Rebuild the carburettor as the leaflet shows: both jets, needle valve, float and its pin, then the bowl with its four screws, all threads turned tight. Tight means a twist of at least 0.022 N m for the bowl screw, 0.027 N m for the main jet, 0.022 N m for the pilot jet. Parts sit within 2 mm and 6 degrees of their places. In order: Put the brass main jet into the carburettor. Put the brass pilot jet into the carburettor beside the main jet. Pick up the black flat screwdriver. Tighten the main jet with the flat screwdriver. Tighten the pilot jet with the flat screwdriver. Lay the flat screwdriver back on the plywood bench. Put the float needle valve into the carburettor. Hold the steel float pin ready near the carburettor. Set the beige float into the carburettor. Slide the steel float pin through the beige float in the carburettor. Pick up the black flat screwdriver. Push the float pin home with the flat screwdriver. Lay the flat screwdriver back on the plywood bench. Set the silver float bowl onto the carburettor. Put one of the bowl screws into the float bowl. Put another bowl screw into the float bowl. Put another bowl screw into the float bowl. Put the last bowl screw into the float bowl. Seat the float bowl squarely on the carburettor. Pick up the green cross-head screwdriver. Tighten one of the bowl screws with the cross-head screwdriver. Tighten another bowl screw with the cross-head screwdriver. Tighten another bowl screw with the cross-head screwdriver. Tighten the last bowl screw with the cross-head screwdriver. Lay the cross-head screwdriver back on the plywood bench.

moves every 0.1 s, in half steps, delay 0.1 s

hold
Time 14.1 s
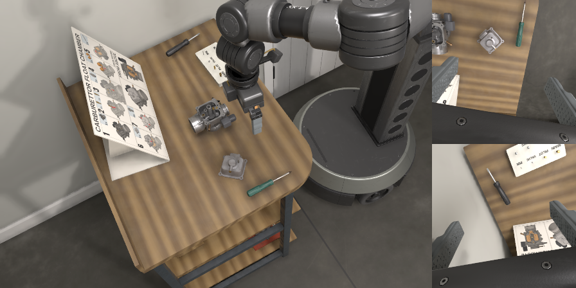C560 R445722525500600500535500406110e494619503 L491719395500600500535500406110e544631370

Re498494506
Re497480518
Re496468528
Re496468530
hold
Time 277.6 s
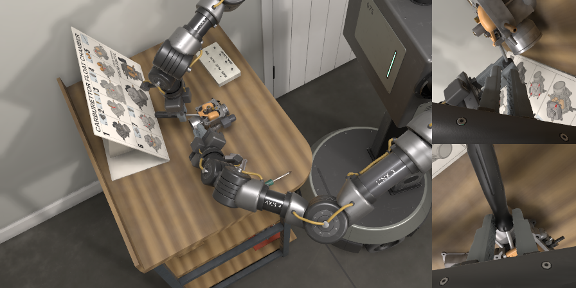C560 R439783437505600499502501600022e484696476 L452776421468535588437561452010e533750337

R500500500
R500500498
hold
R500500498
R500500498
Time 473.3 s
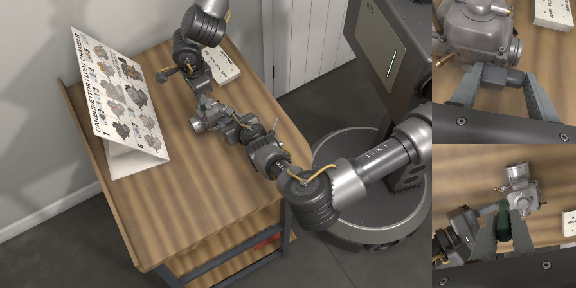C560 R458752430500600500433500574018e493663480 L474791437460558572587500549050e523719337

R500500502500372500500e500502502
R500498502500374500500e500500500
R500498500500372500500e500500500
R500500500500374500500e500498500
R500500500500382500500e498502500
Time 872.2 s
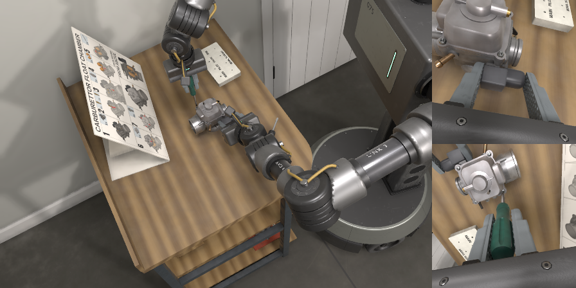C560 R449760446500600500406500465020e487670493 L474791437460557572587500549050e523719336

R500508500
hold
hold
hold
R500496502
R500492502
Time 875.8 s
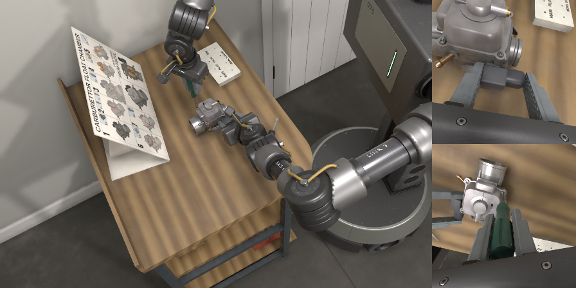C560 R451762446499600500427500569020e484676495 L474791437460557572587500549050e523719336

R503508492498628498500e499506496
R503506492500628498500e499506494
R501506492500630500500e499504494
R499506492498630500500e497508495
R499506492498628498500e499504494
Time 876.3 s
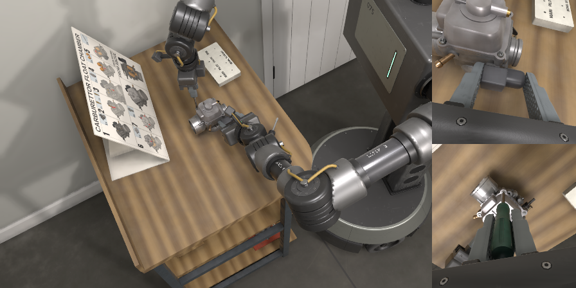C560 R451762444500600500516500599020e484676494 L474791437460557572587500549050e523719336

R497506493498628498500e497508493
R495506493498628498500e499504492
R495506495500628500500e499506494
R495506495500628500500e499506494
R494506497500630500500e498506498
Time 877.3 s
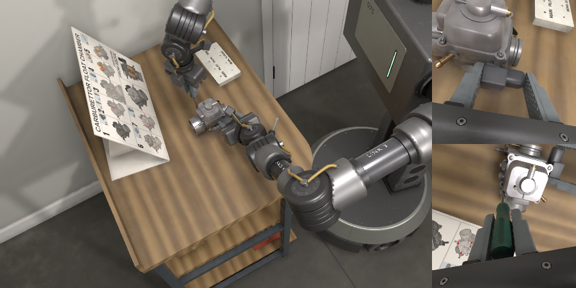C560 R449762443500600500575500434020e485677492 L474791437460557572587500549050e523719336

R497506504500580500500
R500506500500536500500
R500506500
hold
R500500500
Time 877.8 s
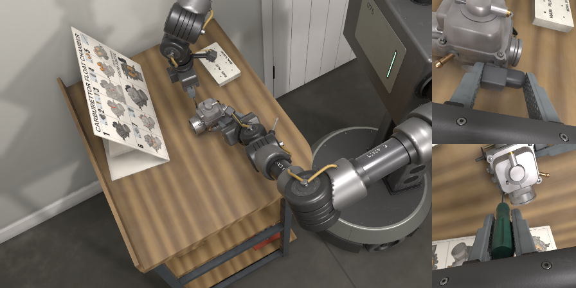C560 R448762444500600500537500407020e484677492 L474791437460557572587500549050e523719336

R500494500
R500492500
R500492500500492500500
R502496498500456500500
R503498496500416500500
R505500495500392500500
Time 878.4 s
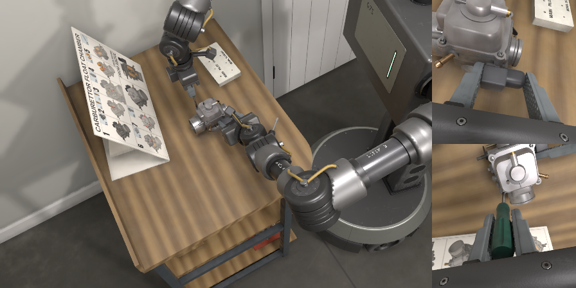C560 R449761444500600500553500415020e485676492 L474791437460557572587500549050e523719336

R505498495500384500500
R505498497500384500500
R506500499498384500500
R506500499498386500500e506486503
R508500501500384500500e501494504
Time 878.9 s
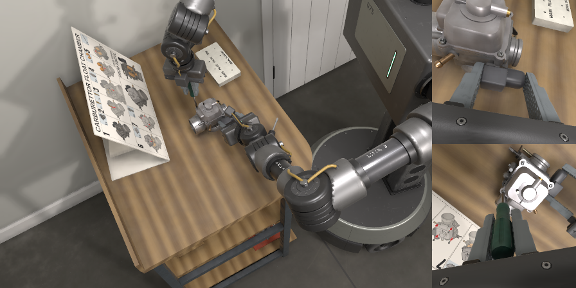C560 R450760443500600500599500486020e487672490 L474791437460557572587500549050e523719336

R506498501500386502500e499498506
R506498503500384502500
R505500505500384500500e501498506
R503500505500384500500
R503500505500384500500e499502508
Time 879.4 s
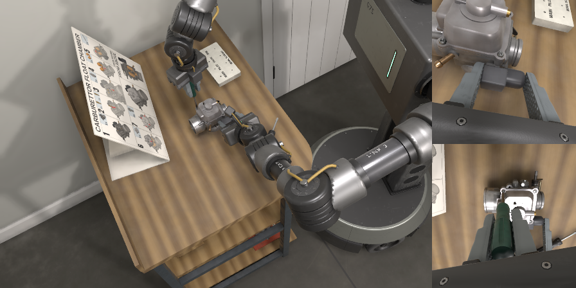C560 R451760443500600500559500581020e487670492 L474791437460557572587500549050e523719336

R501498506500384500500e499500508
R503500507500382500500
R499500506500392500500e499500508
R499500504500428500500
hold
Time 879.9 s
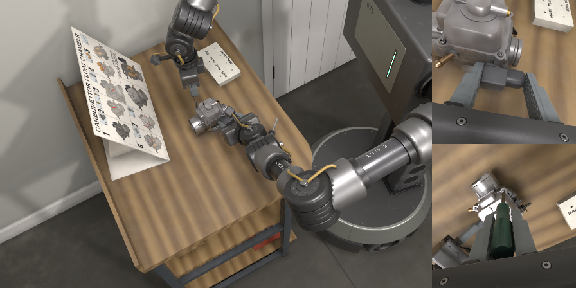C560 R452760445500600500470500595020e487670493 L474791437460557572587500549050e523719336

hold
hold
R500500500
R500502500
R500506500500498500500
R500510500
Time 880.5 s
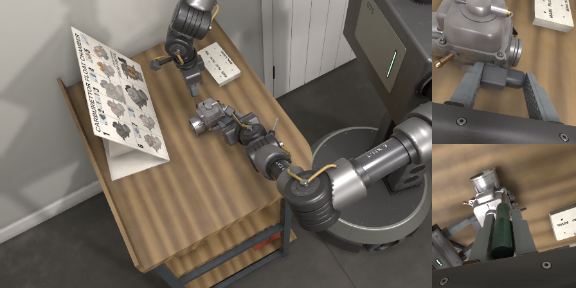C560 R451761445500600500463500593020e487670493 L474791437460557572587500549050e523719336

hold
hold
hold
R503504496498548500500
R501506494498596500500
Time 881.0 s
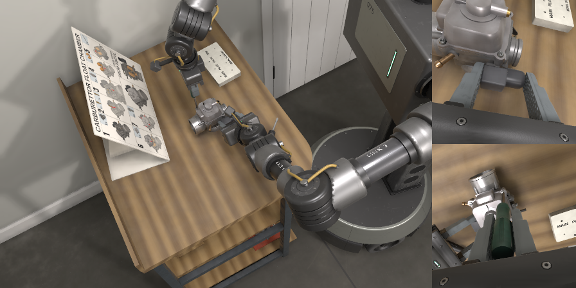C560 R451762445500600500464500593020e487671493 L474791437460558572587500549050e523719336

R501506492498624500500
R499506492498626498500
R497506493498628498500e493520495
R497506493498628498500e497512495
R495506495500628500500e499506494
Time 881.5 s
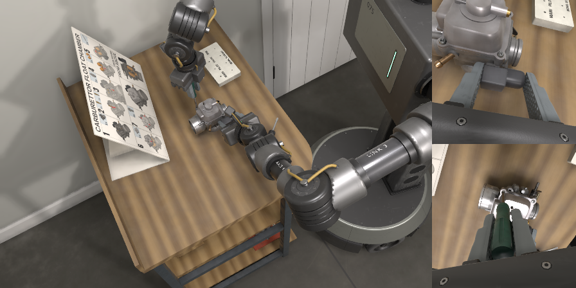C560 R451762443500600500569500572020e485676493 L474791437460557571587500549050e523719336

R495506495500626500500e499506494
R494506497498628500500e497508495
R494506499498620500500e498504498
R496506499498582498500
hold
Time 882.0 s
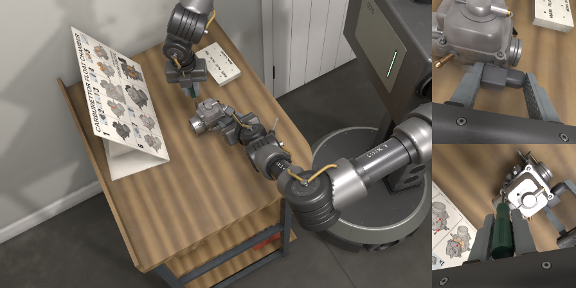C560 R450762443500600500599500489020e484677492 L474791437460557572587500549050e523719336

hold
hold
hold
R500506498498500500506
hold
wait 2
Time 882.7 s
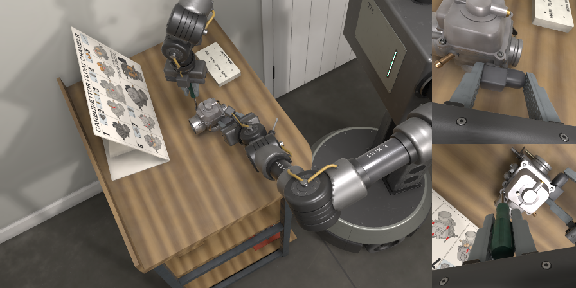C560 R450762443500600500598500481020e484677492 L474791437460557572587500549050e523719336

hold
hold
hold
hold
R498506500498538500500e498504502
R496506501500570500500e500500500
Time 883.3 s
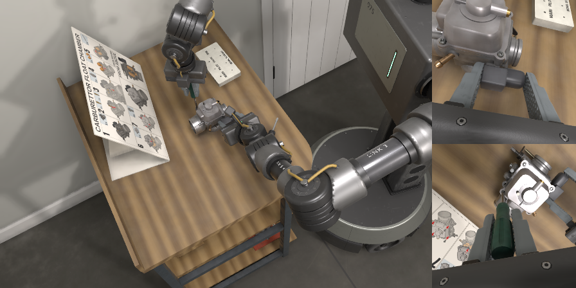C560 R450762443500600500597500475020e484677492 L474791437460557572587500549050e523719336

R496506501500562498500
hold
R500508502498508500506 L500500502
R500502502500500502506
hold
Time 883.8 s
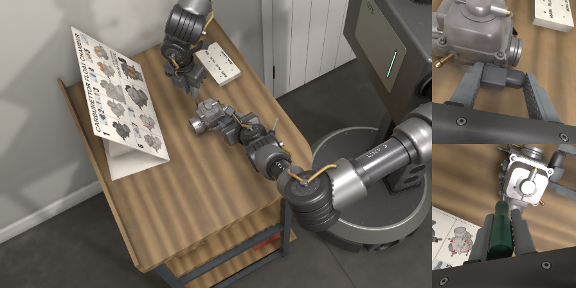C560 R449762443500600500586500449019e484677492 L474791437460557571587500549050e523719336

hold
hold
hold
hold
R500500500500500500490
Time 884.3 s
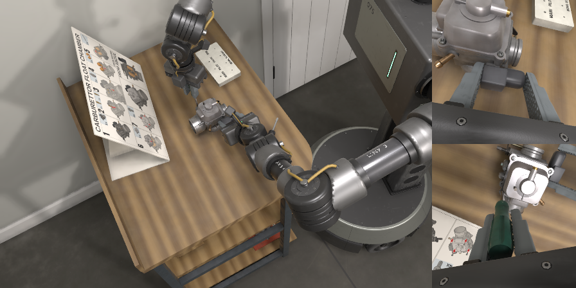C560 R449762443500600500586500449019e484677492 L474791437460557571587500549050e523719337

R500496500
R498492500
R500484502
R500468502
R500456502
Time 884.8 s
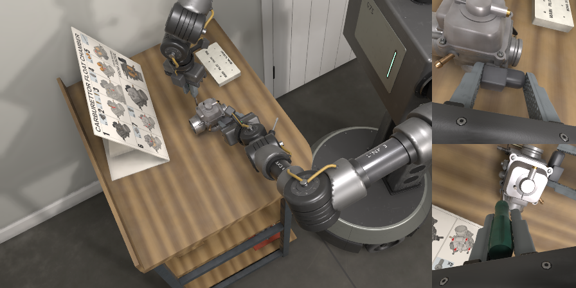C560 R449759443500600500586500449019e485676492 L474791437460557572587500549050e523719337

R500466500
hold
hold
R500500500
hold
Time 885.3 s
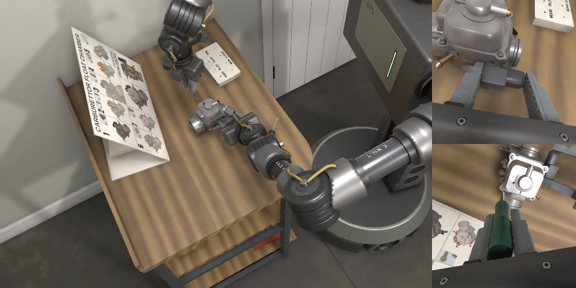C560 R449755443500600500586500449019e486673492 L474791437460557572587500549050e523719337

L500500500500500500518
hold
hold
hold
hold
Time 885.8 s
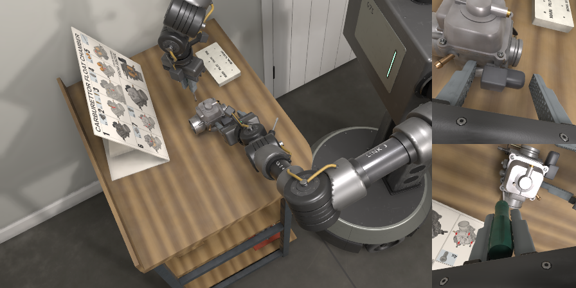C560 R449755443500600500586500449019e486673492 L473791437460557572587500549068e523719337

hold
R500480500500500500506e511478496 L509486485
R500464500500498500500e519460493 L518474469500500500496
R506460499500488500500e519460495 L524462458500498502500
R516472499500476498500e514472502 L526458458499494504496
R524484500498458498500e510476510 L521450461503480507496
R529492499498444498500 L516442468506466511496
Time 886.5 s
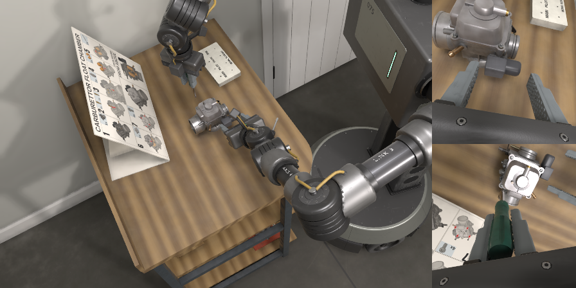C560 R450749443500600500590500456019e489667491 L478784430458557571587501550062e527714329

R535494498498434498500 L516424466513452521496
R539492497498432498500 L519404463519444528496
R539492497496434497500 L524402460525446529496e541568463
R535494496496436497500 L523406463529450530496e550618472
R533496498496436497500 L516424468526460527496e554658491
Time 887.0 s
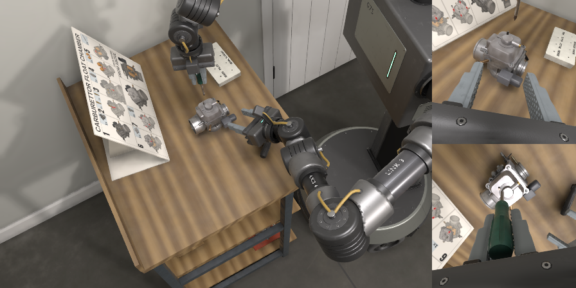C560 R459747442502600499600498507019e491661494 L482765421426539555561505579052e535718318

R535496498496434497500 L511444472522470522496e558676515
R537492497496432499500 L504466476513482517496e545632522
R539492499496432499500 L501484486506490509496e525574517
R539494499496430499500 L498494498501496504496e510532510
R537494498494430499500 L498498502e503514505
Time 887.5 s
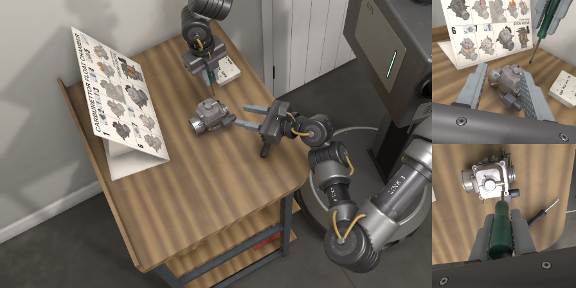C560 R467746441504600498580498560019e494656496 L485753415411521541542500591042e545747319

R537494497494430499500
R537494497494430499500
R534494494494430499500
R528496493494430499500e515480495
R524498492494430499500
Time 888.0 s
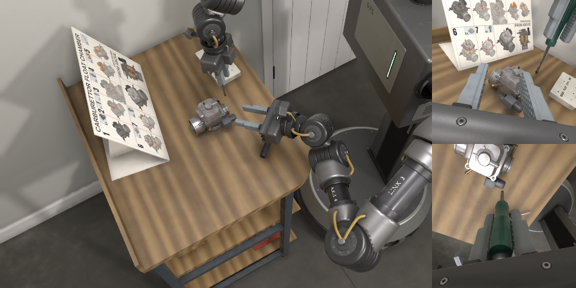C560 R476745440507600497533501594019e497652498 L485753415411520541542500591040e546749320

R518500489494430499500
R512500488492430501500e499500494
R508502487492430501500e495508495
R503504484492430501500e496506489
R499506484492432501500
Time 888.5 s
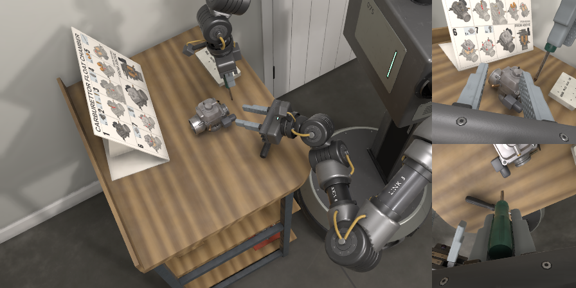C560 R480745437509599496469507595019e499650495 L485753415411520541542500591040e546749320

R495506481492432501500e495508481
R493508481492432501500e493514482
R489508480492430501500
R487510479489430502500e493514481
R490508478489432502500e493514482 L500500500
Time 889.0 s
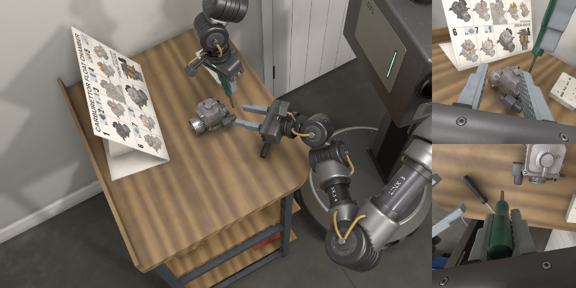C560 R478747433512599495421512561019e498652490 L485753415411520541542500591040e546749320

R492508478489432502500e495512481
R491508480489432502500e496514479
R491508480489430502500e495514481
R489508480489430502500e496514479
R489508480489430502500e496516479
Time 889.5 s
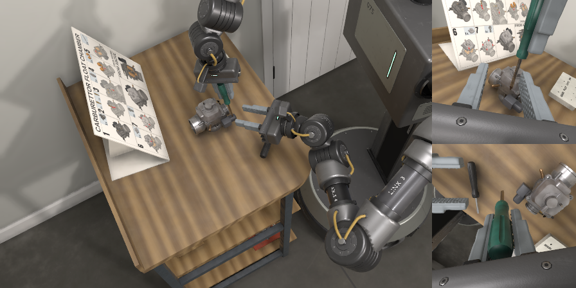C560 R476749428513599494402514512019e497655487 L485753415411520541542500591040e546749320

R492508478487432502500
R492508478487432502500e495516481
R491506482489440502500e495514481
R492506486492450501500
R496504491494466501500
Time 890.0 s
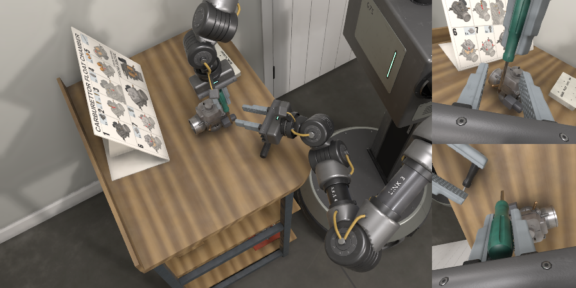C560 R474751423515599493411511456019e496659482 L485753415411520541542500591040e546749320

hold
hold
hold
R500500500500500500500
hold
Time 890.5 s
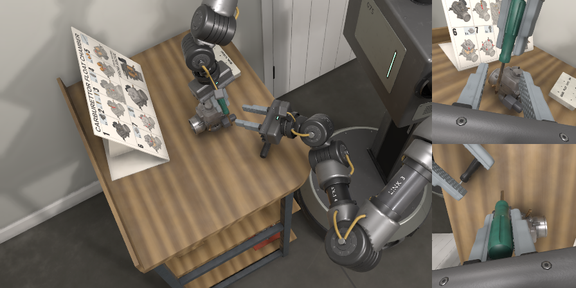C560 R473751422516598493419509443019e496659480 L485753415411520541542500591040e546749320

L489502504
R500498500 L474506512
L462508520502500500500
L458510521
L458508521
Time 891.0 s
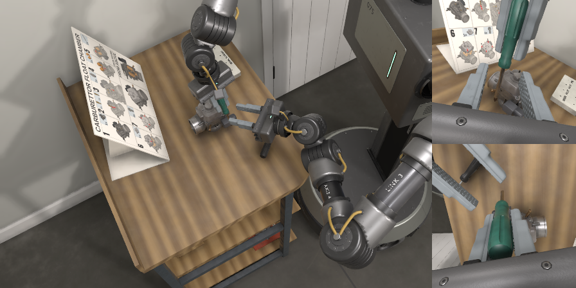C560 R473751422516598493419509442019e496659480 L478754418411519541541500591040e542745322

L462508518500502500500e471466513
L473506513e478474510
Le489486504
hold
hold
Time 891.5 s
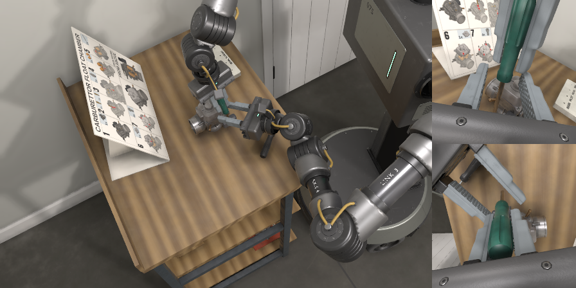C560 R473751422516598493419509442019e496659480 L473756421411519541542499591040e538741324

hold
L500498500500500500460
hold
hold
hold
L502500500
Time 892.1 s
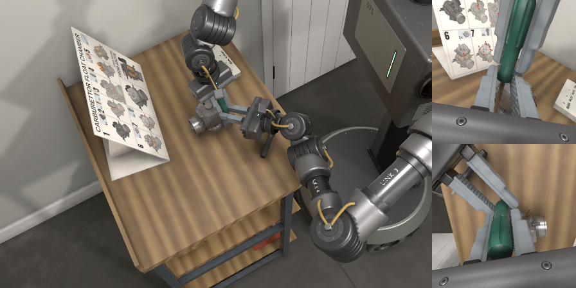C560 R473751422516598493419509442019e496659480 L473755420411519541542499591017e538740324

hold
hold
hold
R500500500500500500515
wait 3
R500494500500498500500
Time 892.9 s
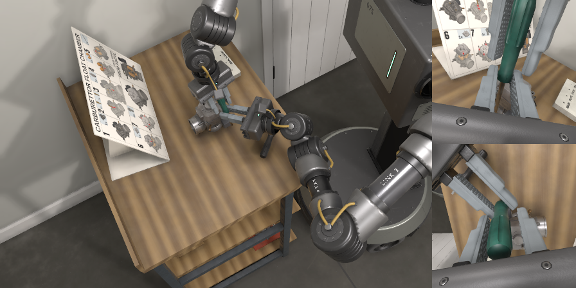C560 R473751422516598493419509442034e496659480 L473756421411519542542499591017e538741324

R501476496500496500500
R501460492498490500500
R501456492494480501500
R503464494494474501500
R500480498496480501500
